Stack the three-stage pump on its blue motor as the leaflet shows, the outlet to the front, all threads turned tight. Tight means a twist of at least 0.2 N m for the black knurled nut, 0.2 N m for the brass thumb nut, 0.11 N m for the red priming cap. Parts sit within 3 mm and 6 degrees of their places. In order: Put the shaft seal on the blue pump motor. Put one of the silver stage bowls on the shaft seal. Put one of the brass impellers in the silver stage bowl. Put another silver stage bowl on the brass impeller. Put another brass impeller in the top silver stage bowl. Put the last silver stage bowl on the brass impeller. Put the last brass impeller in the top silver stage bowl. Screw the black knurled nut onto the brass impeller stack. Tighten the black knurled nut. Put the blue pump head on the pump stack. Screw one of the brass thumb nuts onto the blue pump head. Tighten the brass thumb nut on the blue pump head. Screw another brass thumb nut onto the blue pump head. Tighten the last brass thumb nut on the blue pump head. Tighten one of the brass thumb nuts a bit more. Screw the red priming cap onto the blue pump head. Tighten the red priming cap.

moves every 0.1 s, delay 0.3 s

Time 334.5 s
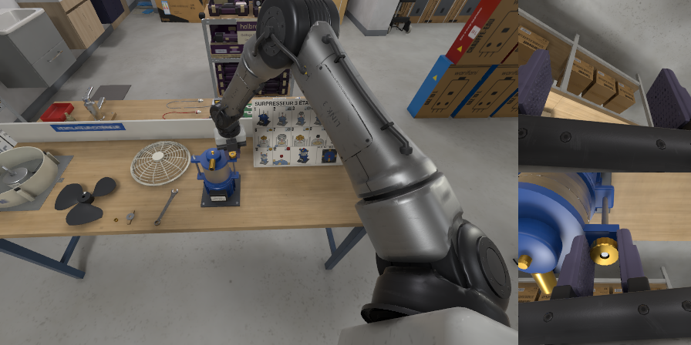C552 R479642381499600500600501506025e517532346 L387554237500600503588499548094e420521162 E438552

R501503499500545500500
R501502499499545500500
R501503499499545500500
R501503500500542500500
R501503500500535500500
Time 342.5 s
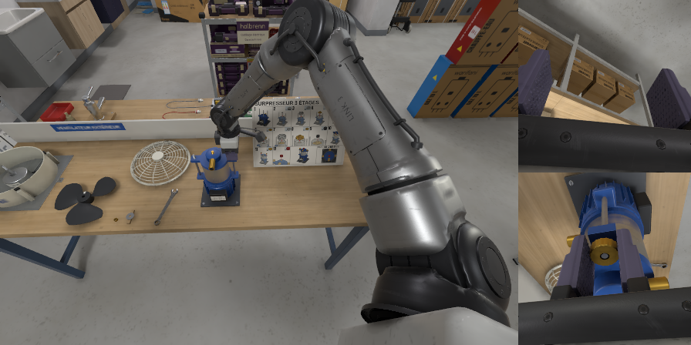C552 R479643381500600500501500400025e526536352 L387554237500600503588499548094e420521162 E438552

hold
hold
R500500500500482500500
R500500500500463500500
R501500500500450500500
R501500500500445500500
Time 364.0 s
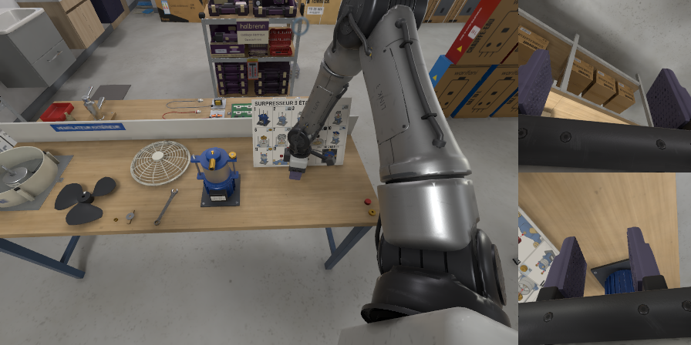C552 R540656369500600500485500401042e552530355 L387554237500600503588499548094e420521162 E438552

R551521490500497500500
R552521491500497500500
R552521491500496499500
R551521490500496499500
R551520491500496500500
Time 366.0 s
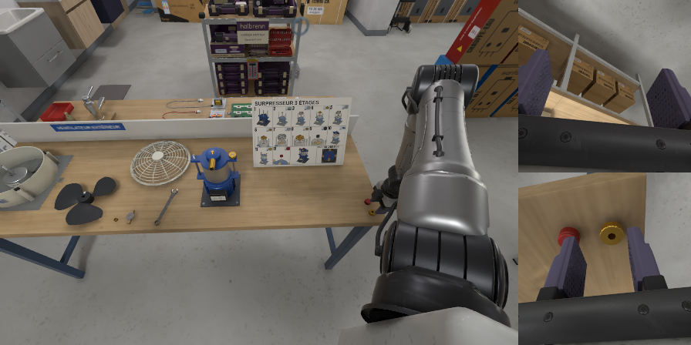C552 R617688355500600500506500400042e596562354 L387554237500600503588499548094e420521162 E438552

R498502499500484500500
R498503499500483500500
R499503499500482500500
R499503499500483500500
R499503499500483500500
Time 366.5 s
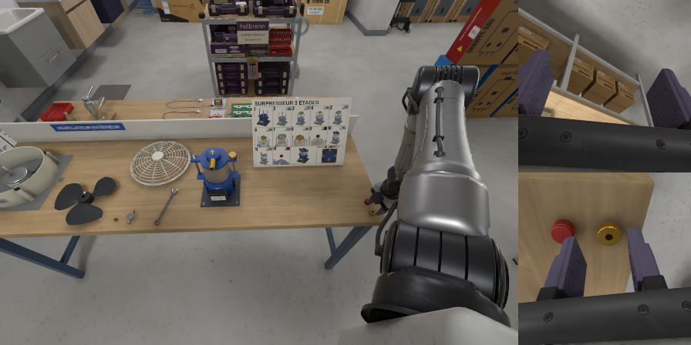C552 R617689354501600500532499405042e597563353 L387554237500600503588499548094e420521163 E438552

R498504498500483500500
R498506498500483500500
R498507499500484500500
R499509499500486500500
R499511499500489501500
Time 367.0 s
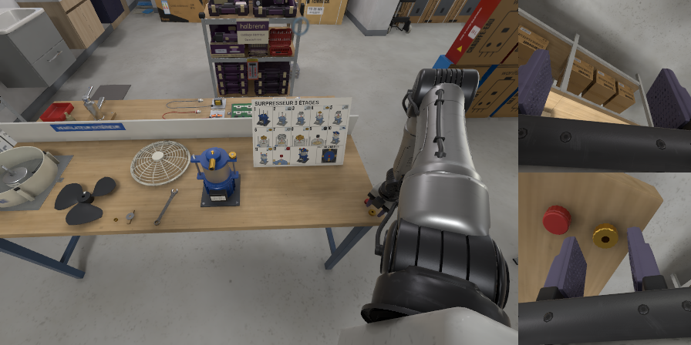C552 R616691353501600500561499420042e597565353 L387554237500600503588499548094e420521162 E438552

R499512499500494501500
R500511500500498500500
R500506501
hold
hold
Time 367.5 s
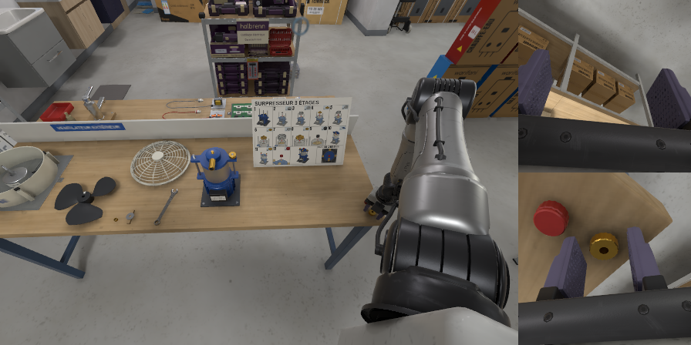C552 R615696353500600500573500432042e599570352 L387554237500600503588499548094e420521163 E438552

R500500500500500500460
R500500499500500500460
R500500500500500500460
hold
R500500500500500500466
hold
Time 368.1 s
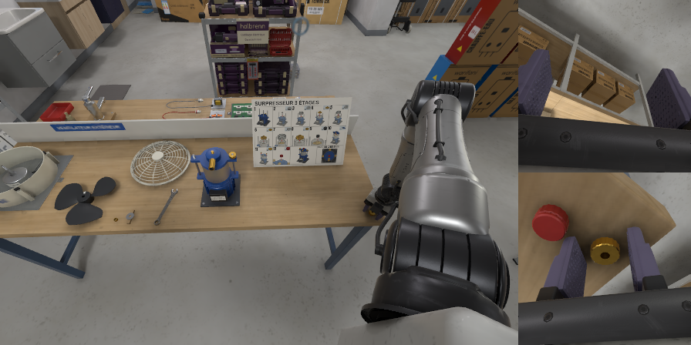C552 R615697353500600500573500432038e599570352 L387554237500600503588499548094e420521163 E438552

hold
hold
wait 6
Re504500498 Le500500501
hold
hold
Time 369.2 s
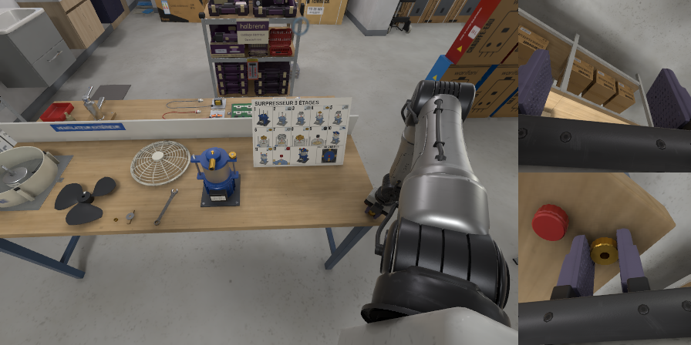C552 R615697353500600500573500432025e599570352 L387554237500600503588499548094e420521162 E438552

hold
Re504500498 Le500500499
hold
hold
Re504500498 Le500500500
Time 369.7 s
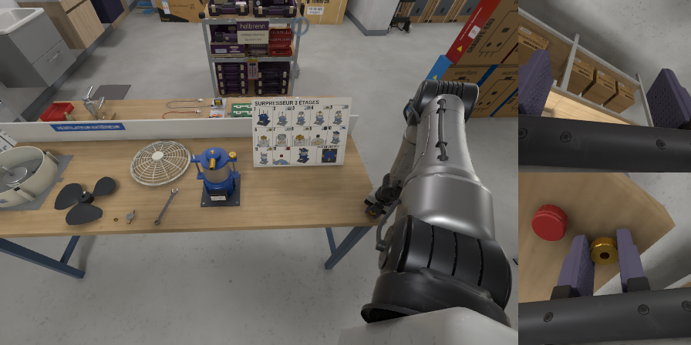C552 R616697353500600500573499432025e601570351 L387554237500600503588499548094e420521163 E438552

hold
Re505500497 Le500499500
hold
Re505500497 Le499500500
hold
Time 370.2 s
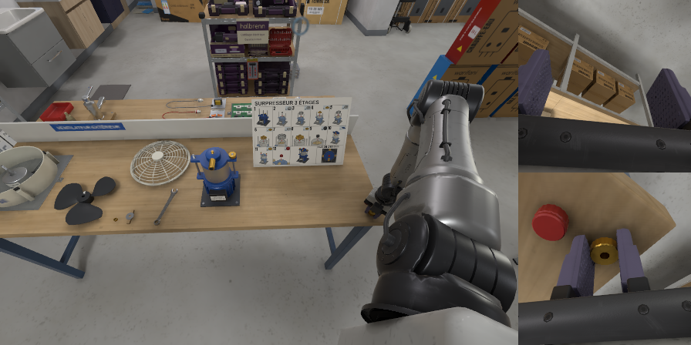C552 R615697353500600500573499432025e602570351 L387554237500600503588499548094e420521163 E438552

Re505500497 Le499500500
R501500500
R498496500500496500500e508495495 Le499500500
R496487500500488500500e514486491
R486479502500479500500e515479489
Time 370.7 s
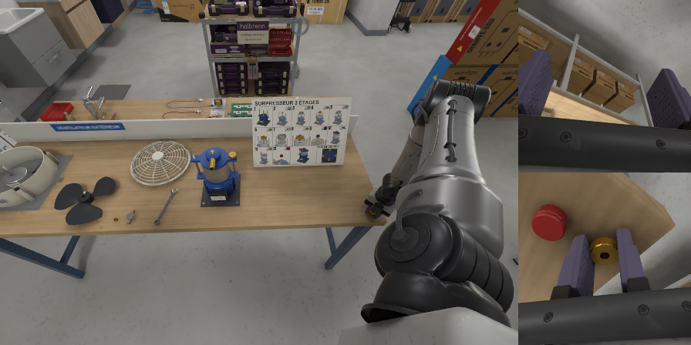C552 R615697353500600500573500432025e604569349 L387554237500600503588499548094e420521163 E438552

R476474503500470500500e511474491
R464474503500465500500e505475494
R458475504500462500500e502480496
R454477505500461500500e498483499
R452478506500461501500e497487500
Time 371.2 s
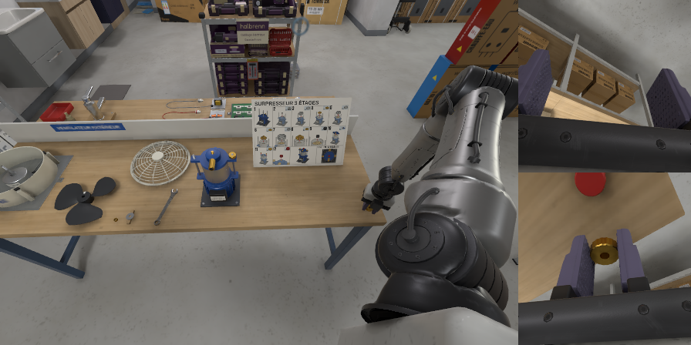C552 R605686354501600500595499468025e610559345 L387554237500600503588499548094e420522163 E438552

R451480505499462500500
R450480505499462500500
R449480506500461501500
R449480506500461501500
R449481505500461500500
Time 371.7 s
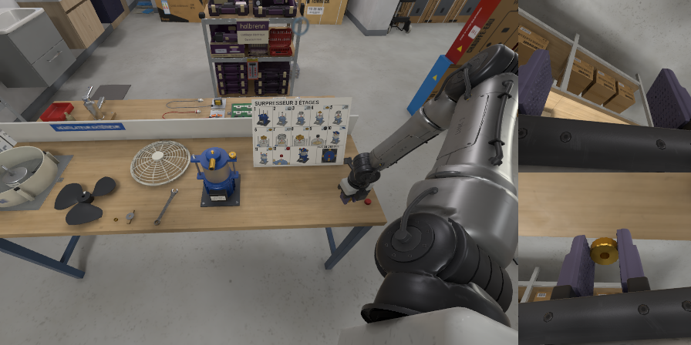C552 R580674357501600500592499539025e609552345 L387554237500600503588499548094e420521163 E438552

R448481505500461500500
R448480506500461500500
R449480507500461500500
R449480506500461500500
R449480506499462500500
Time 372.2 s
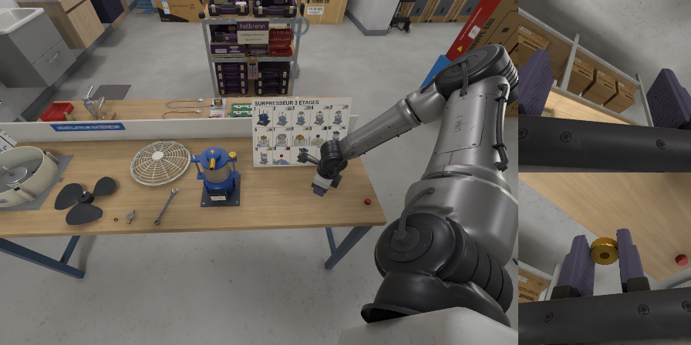C552 R552663360501600500542499591025e605556348 L387554237500600503588499548094e420521163 E438552

R449480506500462500500
R449481506500461500500
R449481506500461500500
R449480506500461500500
R449480506500461500500
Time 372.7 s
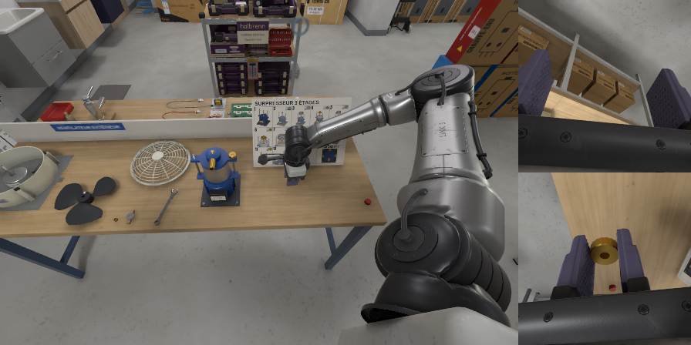C552 R525653363501600500472500596025e596568354 L387554237500600503588499548094e420521163 E438552

R449480505500461500500e463527509
R449480505500461500500e459524508
R448480506500461500500e455520507
R449481506500461500500e452516505
R449481506500461501500e452510503
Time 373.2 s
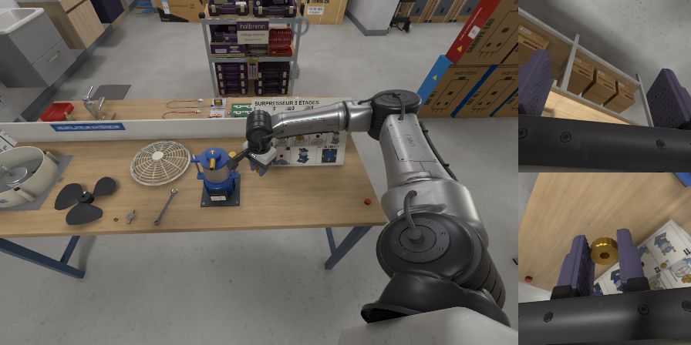C552 R497642366501600500415500553025e578584359 L387554237500600503588499548094e420521163 E438552

R450483507500461501500e450504502
R451486508500461500500
R452488510501461500500
R453491512501461500500
R456497514500462500500
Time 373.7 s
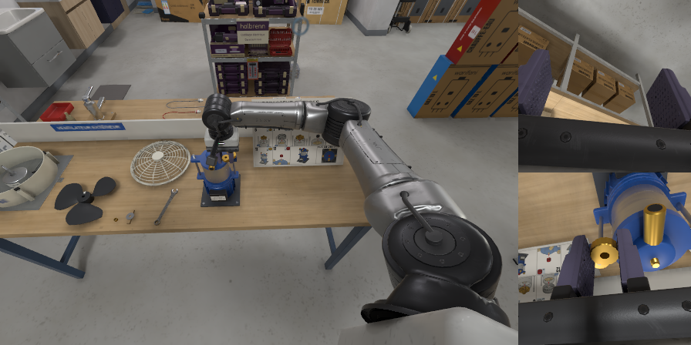C552 R470632370500600499401500483025e551589360 L387554237500600503588499548094e420522163 E438552

R460503516500463500500
R468507516500469501500
R478510514501477501500
R489509511501486501500
R497505505501494500500
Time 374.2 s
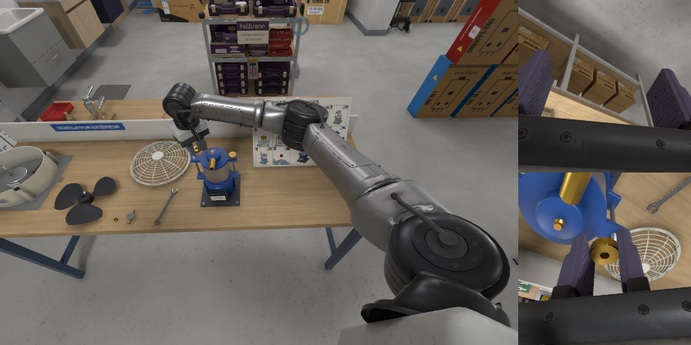C552 R448631377501600499433500425025e526588356 L387554237500600503588499548094e420521163 E438552

R500502502
hold
R500500500
R501504500
R501511500
R501516500
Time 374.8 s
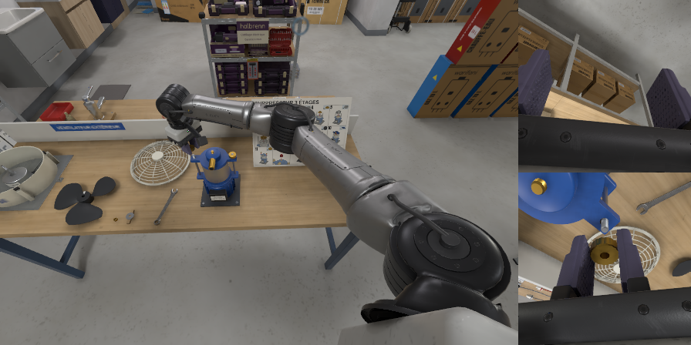C552 R445633380500600500444501417025e522588354 L387554237500600503588499548094e420521163 E438552

R500514499
R500512500
R500510500
R500507500
R500503500
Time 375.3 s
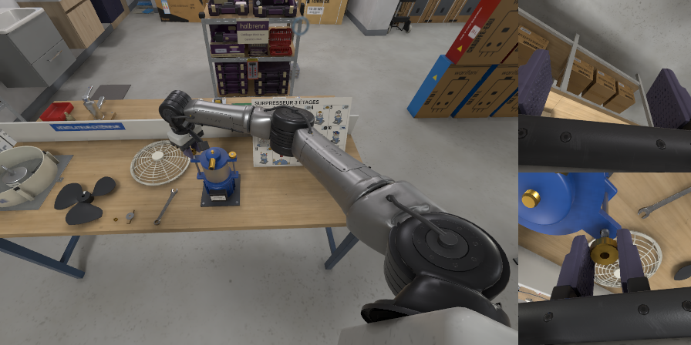C552 R445639380500600500443501418025e522591353 L387554237500600503588499548094e420521163 E438552

hold
hold
R500501500500509500500
R500502500500526500500
R500502501500538500500
R500502501500543500500
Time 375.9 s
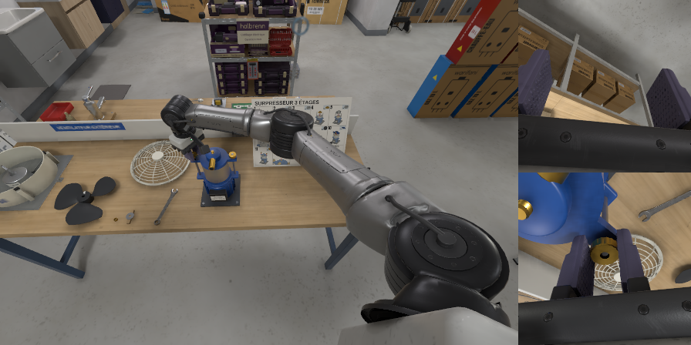C552 R445642380500600500442500418025e522592353 L387554237500600503588499548094e420521163 E438552

R500503501500544500500
R500502501501545500500
R500502501501545500500
R500502501500545500500
R500502501500546500500
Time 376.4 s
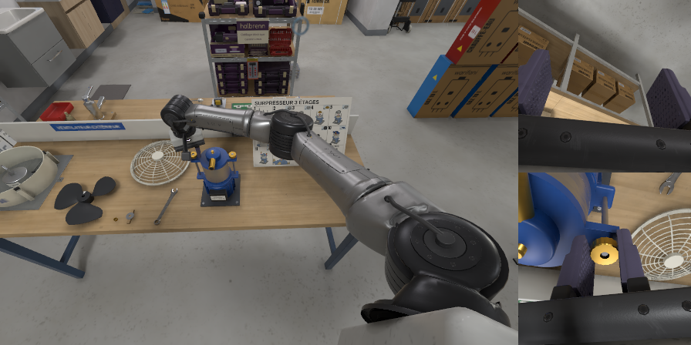C552 R445642380500600500403500476025e522593353 L387554237500600503588499548094e420521163 E438552

R501503501501546500500
R501502501501545500500
R501502501500545500500
R501502501500545500500
R501503501500545500500
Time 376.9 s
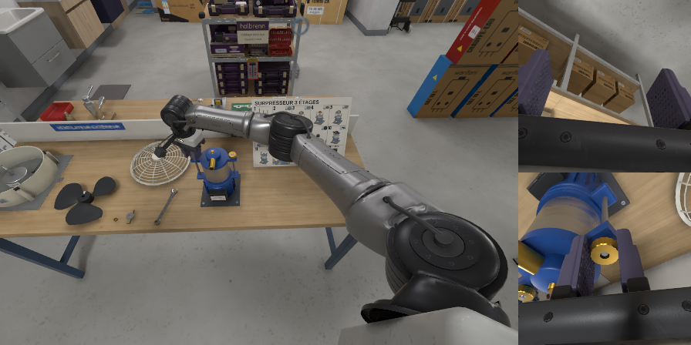C552 R445642380500600500417500556025e522594352 L387554237500600503588499548094e420521163 E438552

R501503500500545500500
R501503500501545500500
R501502500500545500500
R501502500500545500500
R501503500500545500500
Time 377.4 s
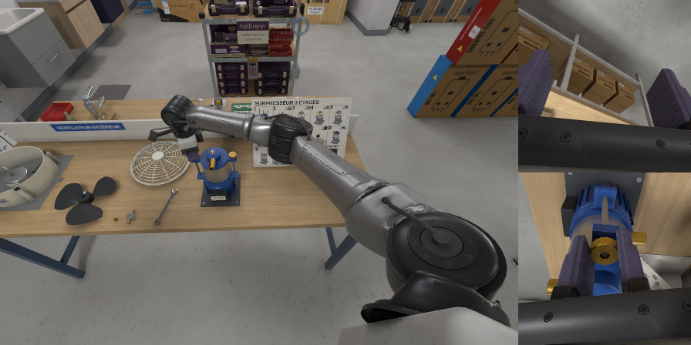C552 R445642380500600500485500599025e522596352 L387554237500600503588499548094e420521163 E438552

R501503500500545499500
R501503500500545499500
R501503500500545500500
R501503500500545500500
R501503500500546500500
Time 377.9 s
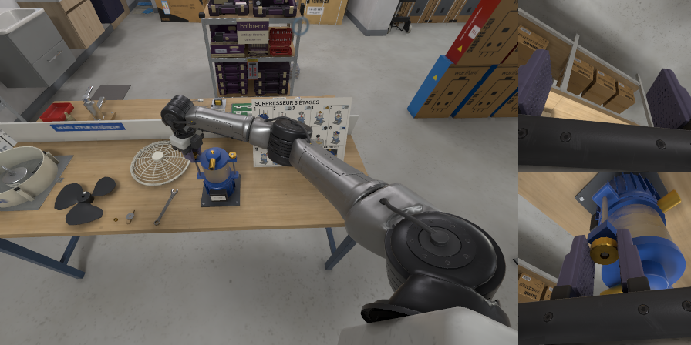C552 R445642380500600500562500578025e521598351 L387554237500600503588499548094e420521162 E438552

R501503500500545500500
R501503499500545500500
R501503499500545500500
R500503499500545500500
R500503499500545500500
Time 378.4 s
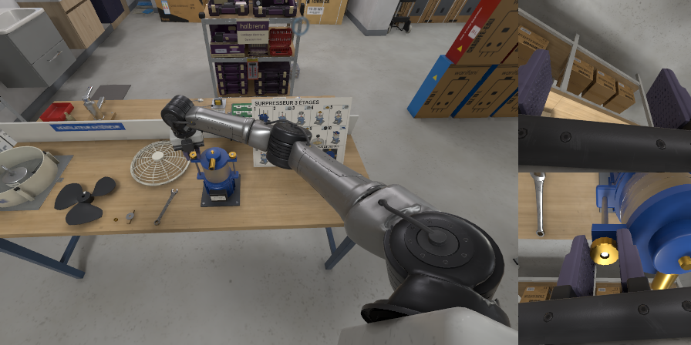C552 R445642380500600500600500507025e521600350 L387554237500600503588499548094e420521163 E438552

R500503500500545500500
R500503500500545500500
R500503500500545500500
R500502500500541500500
R500502500500535500500
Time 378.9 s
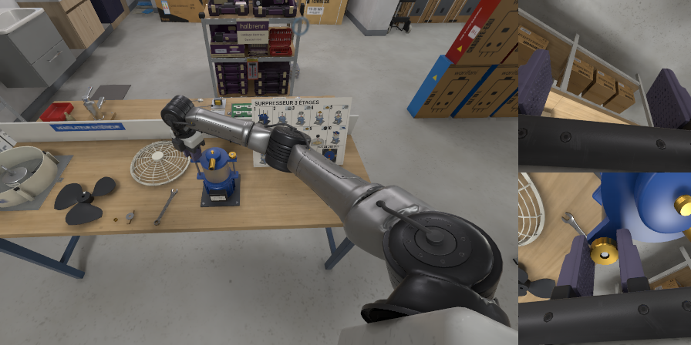C552 R445642380500600500573500431025e520602349 L387554237500600503588499548094e420521162 E438552

R500502500500524500500
R500502500500511500500
hold
R500502500500501500500
hold
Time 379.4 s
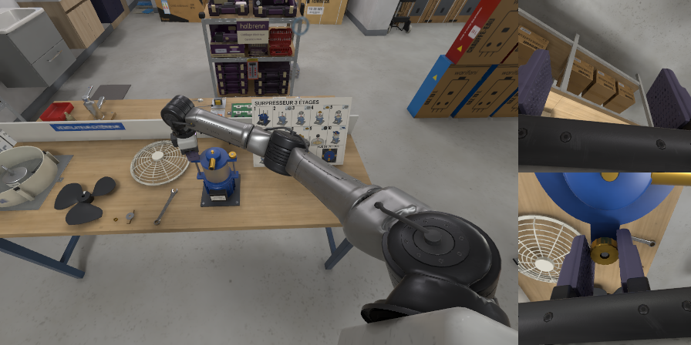C552 R445642380500600500521500402025e520603348 L387554237500600503588499548094e420521163 E438552

hold
R500500500
hold
hold
hold
R500500500500500500510
R500500500500500500509
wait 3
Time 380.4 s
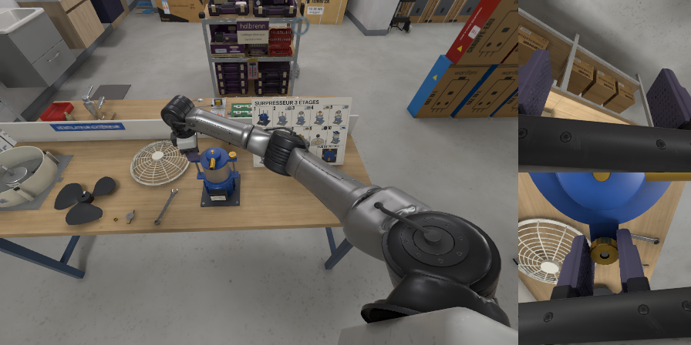C552 R445642380500600500520500402025e520603348 L387554237500600503588499548094e420521163 E438552

hold
R500500500500493500500
R500502500500476500500
R500502500500459500500
R500501500500448500500
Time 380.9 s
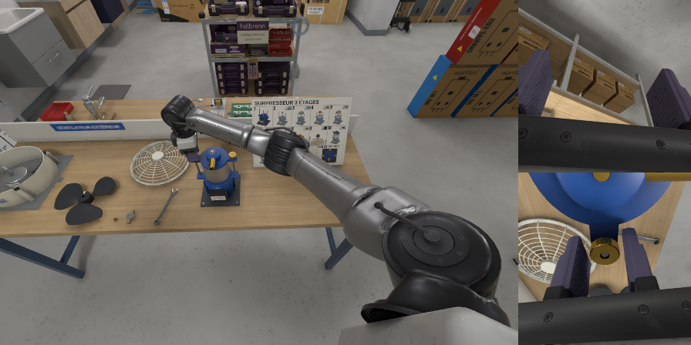C552 R445642380500600500524500403034e520603348 L387554237500600503588499548094e420521163 E438552

R500500500500442500500
R500500500500440500500
R500500500500440500500
R500500500500440500500
R500500500500439500500
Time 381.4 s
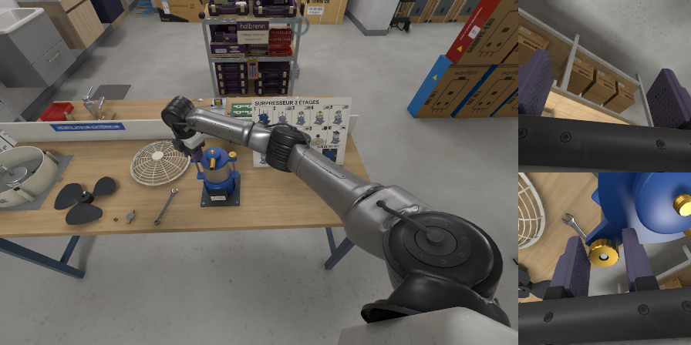C552 R445643380500600500592500462034e521600350 L387554237500600503588499548094e420521163 E438552

R500499500500439500500
R500500500500440500500
R500500500500440500500
R500500500500440500500
R500499500500440500500
